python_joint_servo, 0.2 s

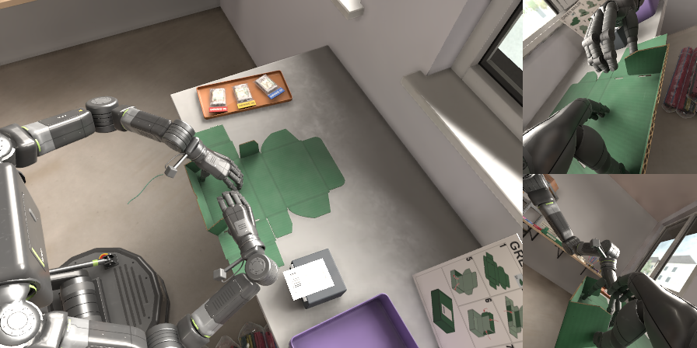R joints 61 24 -27 71 115 -79 -70, 575 -71 838, -1 71 -70, 0 70 71, 66, tips 14 3 124, 21 84 125, 4 84 125, -12 85 122, -27 87 110. L joints 76 29 -60 93 59 -68 11, 596 49 775, 4 -2 -100, -72 69 -4, 96, tips 15 13 123, 21 -106 124, 4 -105 126, -13 -107 122, -28 -104 102. Torso joints 147. Base. Camera 480 -507 1817, 21 45 -87, 92 -40 1
right.servo_j([1.057, 0.421, -0.468, 1.234, 2.013, -1.372, -1.213])
right.gripper.move(0.066)
right.move_thumb(0.014, 0.003, 0.124)
right.move_index(0.021, 0.084, 0.125)
right.move_middle(0.004, 0.084, 0.125)
right.move_ring(-0.012, 0.085, 0.122)
right.move_little(-0.027, 0.087, 0.110)
left.servo_j([1.322, 0.500, -1.046, 1.623, 1.023, -1.180, 0.197])
left.gripper.move(0.096)
left.move_thumb(0.015, 0.013, 0.123)
left.move_index(0.021, -0.106, 0.124)
left.move_middle(0.004, -0.105, 0.126)
left.move_ring(-0.013, -0.107, 0.122)
left.move_little(-0.028, -0.104, 0.102)
torso.move(0.147)
base.move(0.000, 0.000, 0.000)

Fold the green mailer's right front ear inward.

right.servo_j([1.073, 0.384, -0.491, 1.232, 2.021, -1.417, -1.217])
right.gripper.move(0.061)
right.move_thumb(0.014, 0.008, 0.125)
right.move_index(0.021, 0.085, 0.125)
right.move_little(-0.028, 0.087, 0.110)
left.servo_j([1.313, 0.488, -1.063, 1.593, 1.029, -1.188, 0.186])
left.move_thumb(0.016, 0.007, 0.125)
left.move_middle(0.003, -0.111, 0.127)
left.move_ring(-0.012, -0.106, 0.122)
left.move_little(-0.028, -0.104, 0.103)
torso.move(0.146)
